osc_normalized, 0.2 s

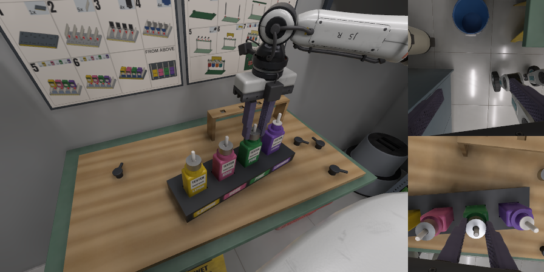R 401 -367 171, -1 0 -100, -23 -97 0, 35. L 250 360 98, 0 0 -100, 0 -100 0, 128. Base. Head -32 42. Camera 141 -44 507, 63 -40 -67, -53 -85 0

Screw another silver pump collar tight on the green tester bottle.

[0.000, 0.000, 0.000, 0.000, -0.001, -0.567, 0.68, 0.000, 0.000, 0.000, 0.000, 0.000, 0.000, -1.00, 0.000, 0.000, 0.000, 0.000, 0.000]
